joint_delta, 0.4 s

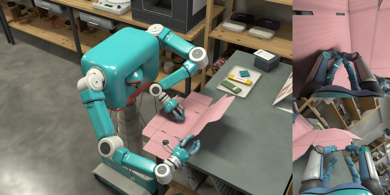R joints 41 30 -12 59 134 -77 -7, 572 -184 127, 12 98 18, 98 -15 14, 32, tips 0 -23 123, 23 0 123, 0 23 123, -23 0 123. L joints 91 13 -101 117 35 -102 -13, 398 8 16, 77 5 -63, 48 60 64, 0, tips 0 7 122, 9 0 121, 0 -4 119, -9 0 123. Torso joints 368. Base. Camera 1015 -1046 1206, -48 59 -65, 80 59 -6

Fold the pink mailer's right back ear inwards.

R504512495501486491487499t500502500i498500500m500498500r502500500 L496498495496499505499500t500496498i499500500m500497501r505500498
